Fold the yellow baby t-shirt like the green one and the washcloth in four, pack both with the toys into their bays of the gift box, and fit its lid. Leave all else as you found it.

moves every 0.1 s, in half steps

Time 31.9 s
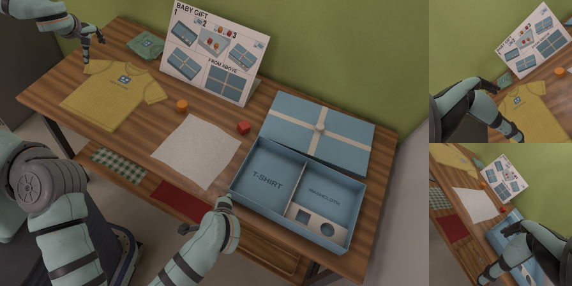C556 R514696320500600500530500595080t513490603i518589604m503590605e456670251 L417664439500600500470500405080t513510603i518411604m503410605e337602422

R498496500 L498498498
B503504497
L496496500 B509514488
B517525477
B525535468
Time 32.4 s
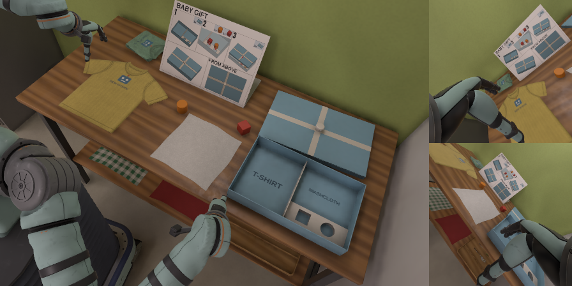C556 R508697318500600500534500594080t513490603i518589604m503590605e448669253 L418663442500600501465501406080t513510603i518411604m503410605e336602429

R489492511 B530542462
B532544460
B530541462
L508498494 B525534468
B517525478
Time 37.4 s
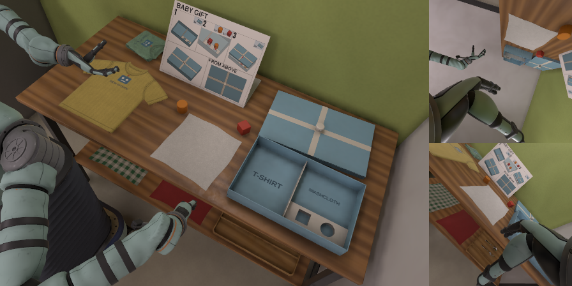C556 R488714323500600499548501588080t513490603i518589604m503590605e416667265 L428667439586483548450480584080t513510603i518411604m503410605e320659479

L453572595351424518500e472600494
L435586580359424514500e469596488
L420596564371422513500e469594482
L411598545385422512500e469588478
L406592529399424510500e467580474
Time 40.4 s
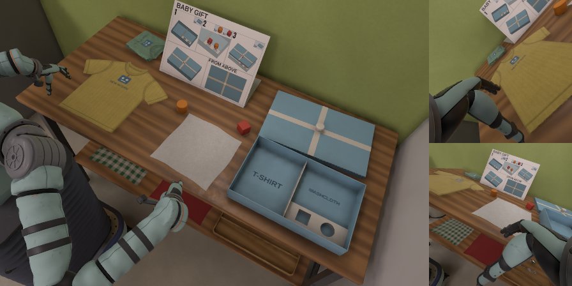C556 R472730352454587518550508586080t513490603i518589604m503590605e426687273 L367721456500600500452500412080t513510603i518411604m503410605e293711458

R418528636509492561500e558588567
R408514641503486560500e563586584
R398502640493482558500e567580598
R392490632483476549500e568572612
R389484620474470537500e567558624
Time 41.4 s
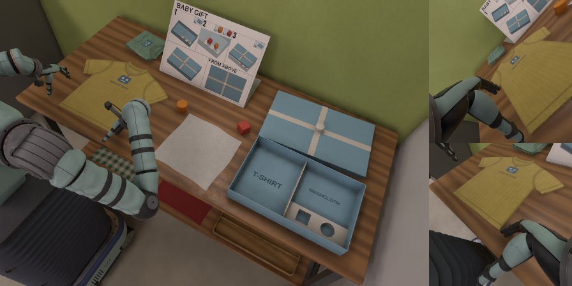C556 R420732408431563464513559580080t513490603i518589604m503590605e460715335 L367721457500600500452500412080t513510603i518411604m503410605e293711458

R469492554506496424500e529476620
R483478553520502427500 L498496498
R489466549530506438500
R493460546533506450500
R494458538534506460500e508464565
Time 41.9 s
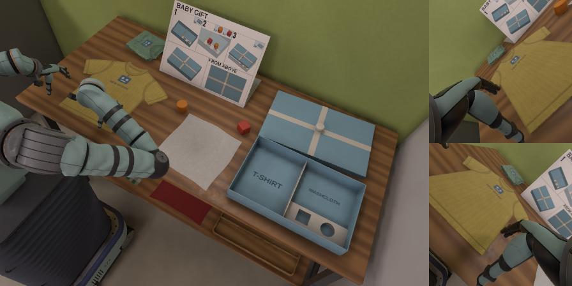C556 R417727424487598483545521587080t513490603i518589604m503590605e466706364 L367721457500600500452500412080t513510603i518411604m503410605e293711458

R494460530532504472500e507466550
R495466520523502481500e504476534
R495478512515502489500e501486520
R498488504508500494500e500494508
hold
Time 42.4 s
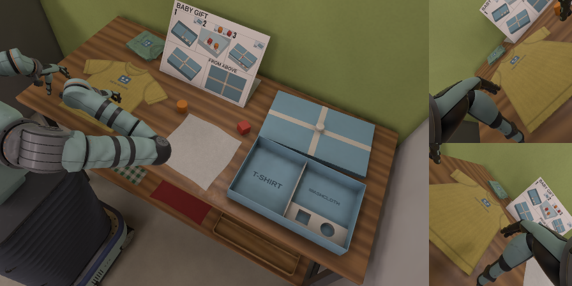C556 R417721429500600500548500588080t513490603i518589604m503590605e467700372 L367721457500600500452500413080t513510603i518411604m503410605e293711458

hold
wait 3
R498496498
R496494498
hold
hold
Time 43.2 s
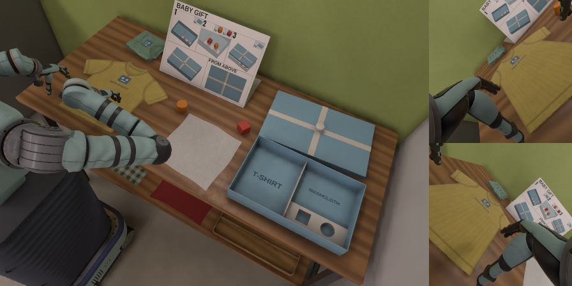C556 R417720429500600500548500588080t513490603i518589604m503590605e467700373 L367721457500600500452500412080t513510603i518411604m503410605e293711458

Lm500501500
R498502498t500506501i500494501m500494500 L500500498t500494501i500506501m500506500
R498506498t500511501i500489501m500488500 L498506498t500489501i500511501m500512500
R498512498t500511501i500488501m500488500 L498512498t500489501i500512501m500512500
R498518496t500512500i500489500m500488500 L498516498t500488500i500511500m500512500
R498520498t500512500i500489500m500488500 L498520498t500488500i500511500m500512500
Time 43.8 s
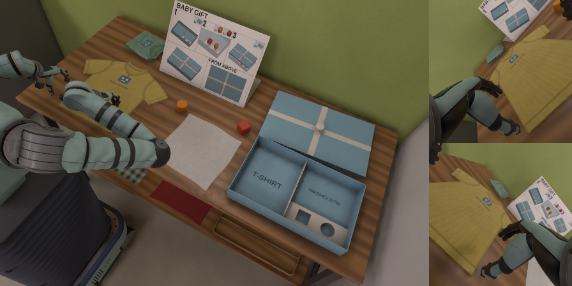C556 R417724429500600500548500588062t513502605i518576606m504577605e466702371 L367724457500600500452500412062t513498605i518424606m504424605e291713456

R498522498t500512500i500489500m500488500 L498522498t500488500i500511500m500512500
R498522498t500505500i500498500m500498500 L498522498t500495500i500502500m500502500
R498522498t501516498i500491499m500495499 L498522498t501485498i500509499m500505499
R498522498t500502500i500497500m500497500 L498522498t500498500i500503500m500502500
R498522498t500508499i500492499m500495499 L498522496t500492499i500508499m500505499
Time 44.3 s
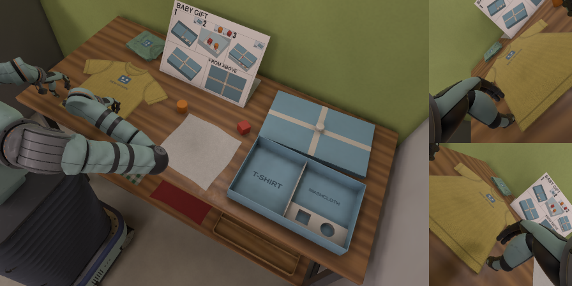C556 R416731429500600500548500588034t513518604i518563605m504566605e465706367 L366731457500600500452500412034t513482604i518436605m504434605e288715454

R498522498t499496500i500501500m500499500 L498520496t499504500i500499500m500501500
R498522498t500497500 L498520498
R498522498500502500500 L500520498
R498518498 L498520498
R498512500 L498514498
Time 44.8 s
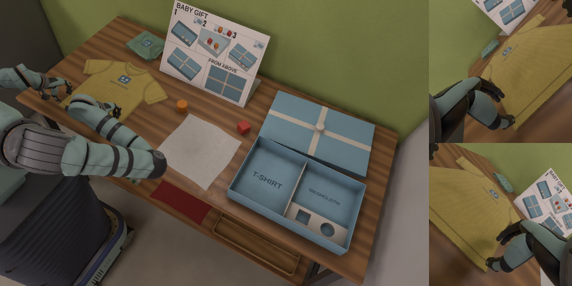C556 R416738428500600500549500587037t513515604i518564605m504565605e464708364 L366738456500600500452500413038t512486604i518436605m504435605e285715452

R498508500 L498508498
R500504498
hold
hold
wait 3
L500496498
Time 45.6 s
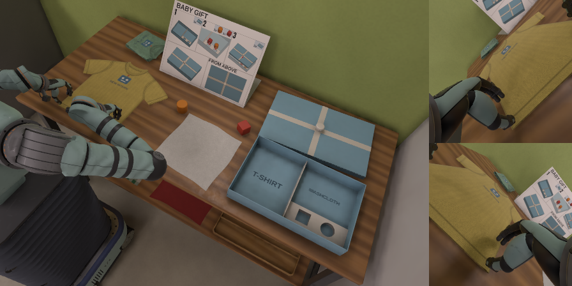C556 R416739428500600500549500587037t513514604i518564605m504565605e464709364 L366739456500600500452500412038t512486604i518436605m504435605e284715452

L500494498
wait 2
L498498498
hold
R498498498
R498500498 L500500498
hold
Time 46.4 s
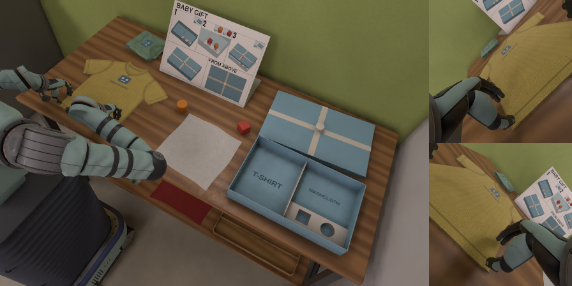C556 R416739428500600500549500587037t513514604i518564605m504565605e464709364 L366739456500600500452500412038t512486604i518436605m504435605e284716452

R498500500 L498500498
hold
R500500498 L498500498
L500502498
L500502498
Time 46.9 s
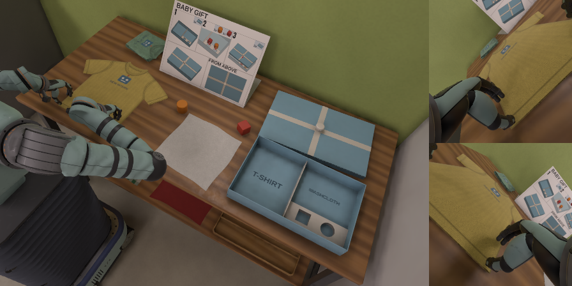C556 R416740429500600500549500587037t513514604i518564605m504565605e464709363 L366740456500600500452500413038t512486604i518436605m504435605e284716452

R498500498 L500502500
hold
R498500498 L498500498
hold
hold
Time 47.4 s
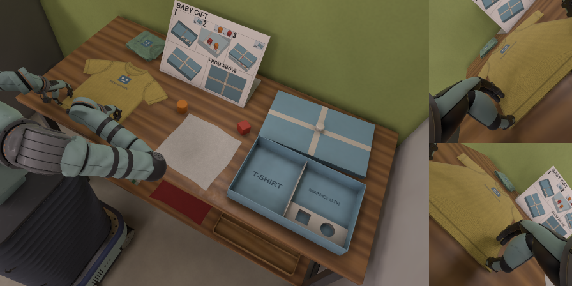C556 R416741428500600500549500587037t513514604i518564605m504565605e464709363 L366741456500600500452500413038t512486604i518436605m504435605e284716452

hold
R500498500 L500498500
R500500500 L500500500
R500500500 L500500500
R500500500
R500500500 L500498500
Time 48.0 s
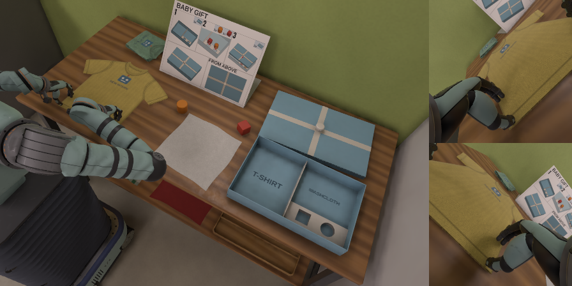C556 R416741429500600500549500587037t513514604i518564605m504565605e464709363 L366741456500600500452500413038t512486604i518436605m504435605e284716452

L500500500
hold
R500500498 L500500498
hold
R498500498 L498500498
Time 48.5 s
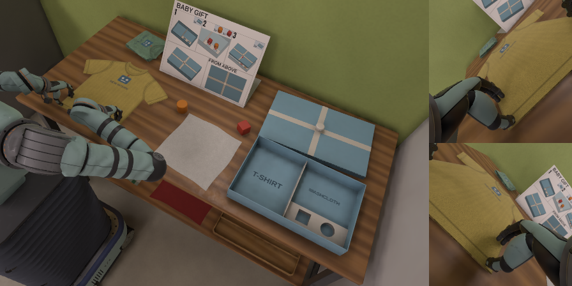C556 R417742429500600500549500587037t513514604i518564605m504565605e464709363 L366742457500600500452500412038t512486604i518436605m504435605e284716452

hold
L500500498
R500500500 L500500498
L498500498
L498500498
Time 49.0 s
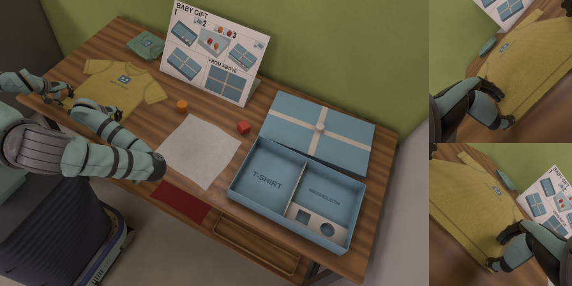C556 R417742429500600500549500587037t513514604i518564605m504565605e464709363 L366743456500600500452500412038t512486604i518436605m504435605e283716451

R498498498
R498500498 L500500500
hold
L498500498
R500500498
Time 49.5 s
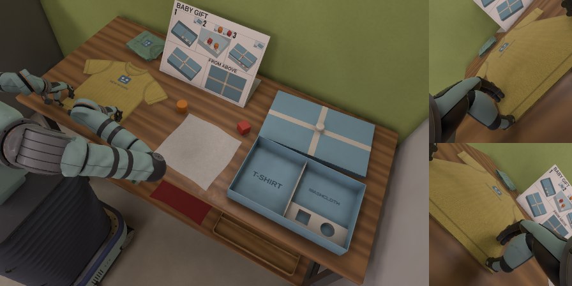C556 R416743429500600500549500587037t513514604i518564605m504565605e463709363 L366743456500600500452500413038t512486604i518436605m504435605e283716451

hold
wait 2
L500498498
R498500498 L500500498
hold
L498500500
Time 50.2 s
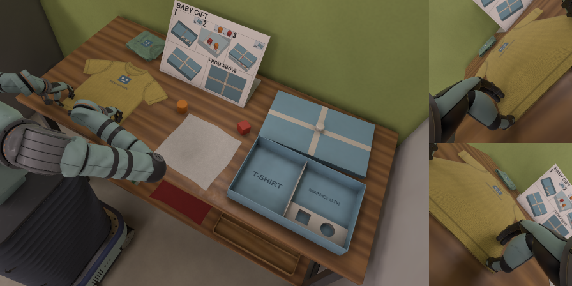C556 R416744429500600500549500587037t513514604i518564605m504565605e463709362 L366744456500600500452500413038t512486604i518436605m504435605e283716451

R500500500
L500500498t501500501
hold
R498500498
R498502498
hold
Rt500499501 Lt501500500
Rm500500501
Rt499499501
L498500498500498500500
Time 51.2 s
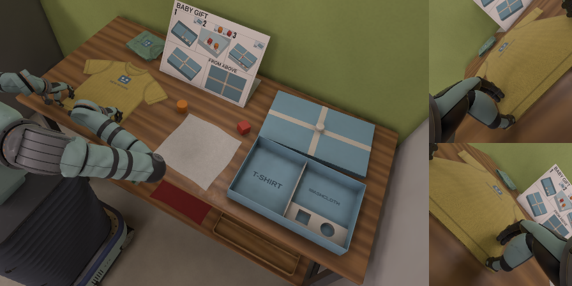C556 R416744429500600500549500587037t513515605i518564605m504565605e463709362 L366744456500600500452500413038t512486605i518436605m504435605e283716451

hold
L500500498500500500500
Ri500501501
Rt500498500 Li500499501
hold
Rt500506500i500495500m500494500 Lt500495500i500505500m500504500
Ri500493500 Li500506500
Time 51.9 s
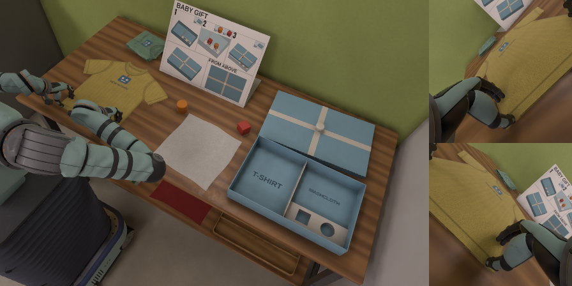C556 R416744429500600500549500587034t513516605i517563606m504562606e463709362 L366744456500600500452500412035t513484605i518437606m504437605e283716451

R500502498i500492500 Lt500495500i500507500m500504501
Rt500506499i500492499m500494499 Lt500495500i500506500m500504501
Rt500507499i500492499m500494499 L500502498t500495500i500507499m500505500
Ri500493500m500495500 Lt500495500i500507500m500506500
R500500500i500495500m500496500 Lt500495500i500507500m500506500
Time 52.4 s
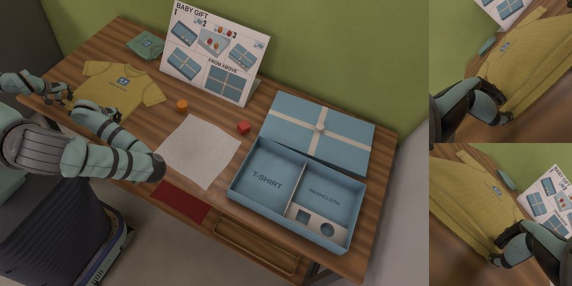C556 R416744429500600500549500587017t513523604i518552606m504554605e463709362 L366744456500600500452500412021t512479605i518446606m504444605e283716451

Rt500504500i500494500m500496500 Lt500494500i500506500m500505500
R498502498i500493499m500495500 Lt500494500i500507500m500505500
Rt500504500m500495500 Lt500494500i500507500m500505500
Rt500504500i500494500m500495500 Lt500493500i500507500m500505500
Rt500505500i500495500m500495500 L498502500t500493500i500508499m500505500
